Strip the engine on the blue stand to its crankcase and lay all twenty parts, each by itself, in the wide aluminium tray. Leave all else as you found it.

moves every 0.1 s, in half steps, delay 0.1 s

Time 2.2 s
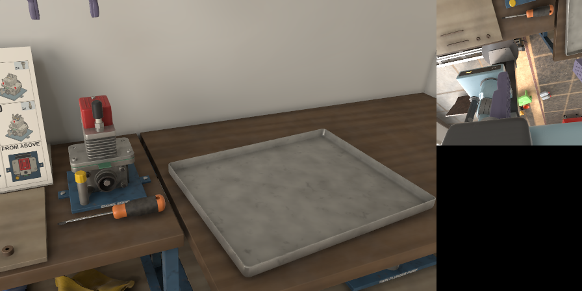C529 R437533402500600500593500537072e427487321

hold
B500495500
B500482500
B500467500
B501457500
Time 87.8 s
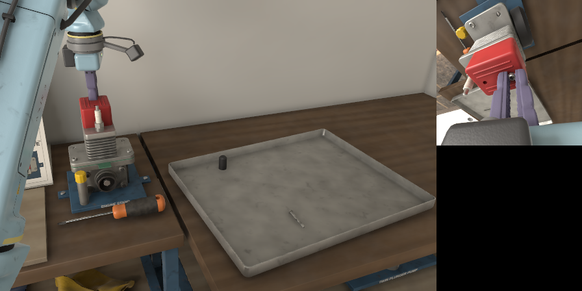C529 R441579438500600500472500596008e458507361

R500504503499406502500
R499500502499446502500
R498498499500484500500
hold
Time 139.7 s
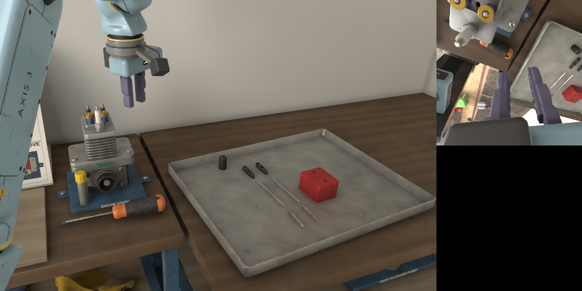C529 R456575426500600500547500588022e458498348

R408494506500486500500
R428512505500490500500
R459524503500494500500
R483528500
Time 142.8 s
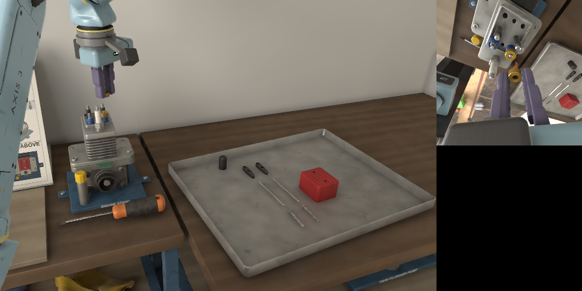C529 R450575431500600500549500587015e456500353

R590564532500534500500
R583574532500536500500
R577582530500536500500
R566590525501534498500e537550541
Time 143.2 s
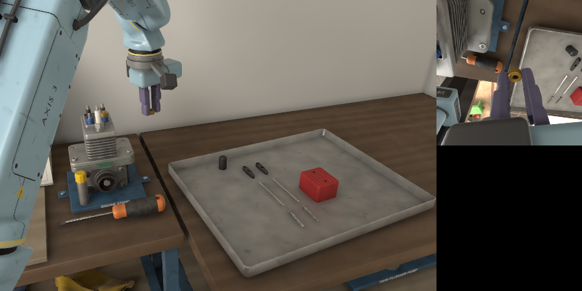C529 R470588438499600499569501572015e464509362

R558596519501534498500
R546606515500530500500
R532606513500526500500
R517590507501518498500
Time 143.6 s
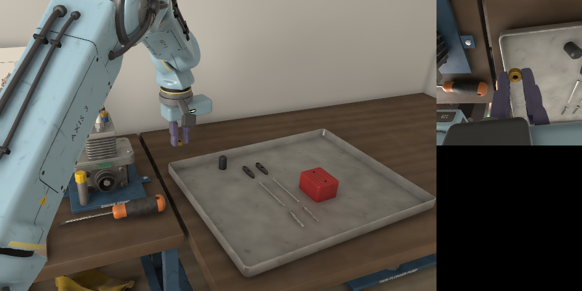C529 R483609443499600499585501553015e471520371

R505566503501510498500
R500542500
R500520500
R498508499
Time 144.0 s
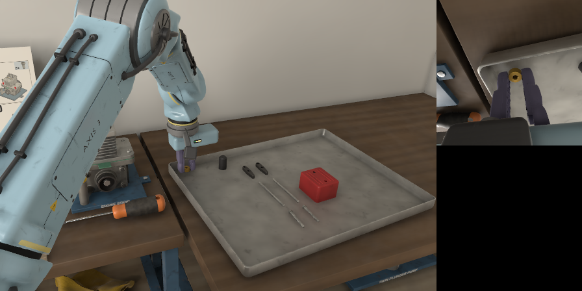C529 R485625444500600500589500545015e473528377

hold
hold
hold
R500498500500500500510
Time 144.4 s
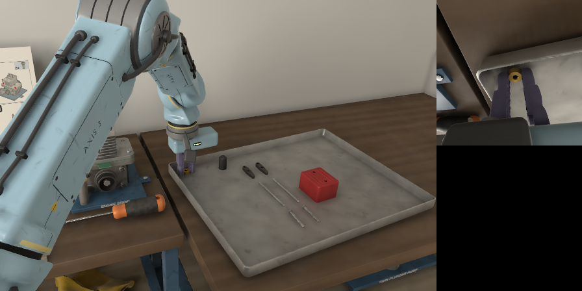C529 R485626444500600500589500545015e473529377

R500500500500500500507
hold
R500500500
hold
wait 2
